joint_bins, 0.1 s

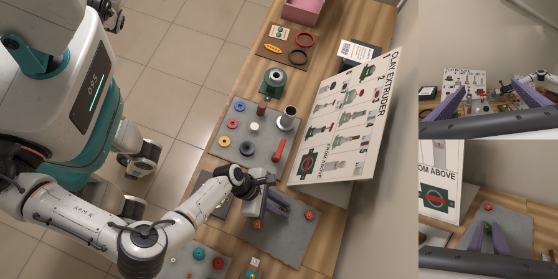R joints 93 17 -124 84 -137 52 99, 661 -105 31, 70 -3 -72, -4 -100 0, 22. L joints -15 31 91 143 -52 86 6, 266 321 391, 81 -58 -7, -53 -78 33, 128. Torso joints 344. Base. Camera 481 -360 1011, -7 40 -91, 98 19 1

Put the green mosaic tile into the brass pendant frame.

129 127 130 130 130 134 131 32 128 128 128 128 128 128 128 255 128 128 128 128
